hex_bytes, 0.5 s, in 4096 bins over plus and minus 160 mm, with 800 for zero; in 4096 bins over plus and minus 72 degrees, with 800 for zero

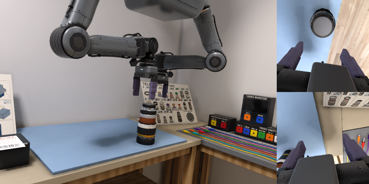R 131 132 1265, 0 100 0, 74 0 67, 94. L 32 99 936, 0 100 0, 65 0 -76, 94. Base. Camera 334, 1 10 100, 100 -9 0

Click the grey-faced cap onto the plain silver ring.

8008008008008008000003A94D3848800800800003800800800
